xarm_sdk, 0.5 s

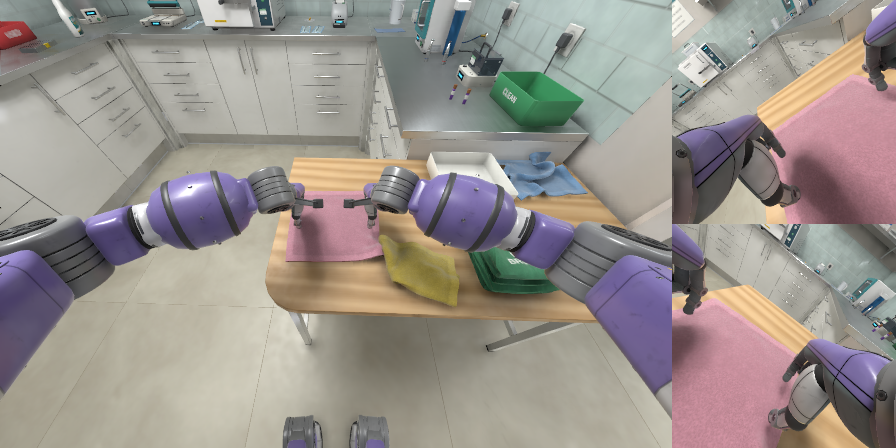R 562 -92 839, 1 0 -100, 100 0 1, 28, tips 15 17 124, 15 77 125, 6 44 74, -10 40 66. L 564 100 839, 2 0 -100, -100 0 -2, 30, tips 15 -16 124, 15 -77 125, 6 -44 74, -10 -40 66. Base. Head 0 52. Camera 161 0 1309, 62 0 -78, 0 -100 0
right.set_servo_cartesian([561.9, -91.9, 839.1, 179.4, 0.2, 89.9])
right.set_gripper_position(252)
right.move_thumb(14.6, 17.0, 124.0)
right.move_index(14.7, 77.2, 125.1)
right.move_middle(6.4, 43.8, 74.3)
right.move_ring(-10.2, 40.3, 66.0)
left.set_servo_cartesian([563.7, 99.5, 838.9, -179.0, 0.1, -90.1])
left.set_gripper_position(261)
left.move_thumb(15.0, -16.0, 124.5)
left.move_index(15.1, -77.5, 125.4)
left.move_middle(6.2, -43.5, 74.5)
left.move_ring(-10.0, -40.1, 66.1)
base.move(0.0, 0.0, 0.0)
head.move(-0.1, 51.7)

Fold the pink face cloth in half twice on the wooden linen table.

right.set_servo_cartesian([562.7, -91.5, 818.5, 179.4, 0.2, 90.4])
right.set_gripper_position(255)
right.move_thumb(14.7, 16.8, 124.0)
right.move_index(14.7, 77.3, 125.1)
right.move_middle(6.3, 43.8, 74.4)
right.move_ring(-10.3, 39.9, 66.5)
left.set_servo_cartesian([563.9, 98.9, 818.5, -179.0, 0.1, -90.1])
left.move_thumb(15.1, -16.3, 123.7)
left.move_index(15.1, -77.7, 125.3)
left.move_middle(6.2, -43.6, 74.6)
left.move_ring(-10.0, -40.1, 66.4)
base.move(0.0, -0.1, 0.0)
